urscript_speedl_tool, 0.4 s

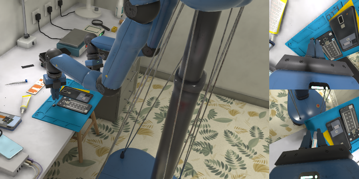R -80 945 1325, 22 88 -42, -52 -26 -81, 22. L -263 933 1154, 0 100 0, 89 0 46, 7. Base. Camera 989, 8 59 80, 99 -13 0

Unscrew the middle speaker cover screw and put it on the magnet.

speedl(in_tool([0.000, 0.000, 0.000, 0.00, 0.00, 0.00]), a=5) # right
rq_move(196) # right
speedl(in_tool([-0.024, 0.047, -0.008, 0.00, -0.01, 1.85]), a=5) # left
rq_move(255) # left
set_base([0.000, 0.000, 0.000])
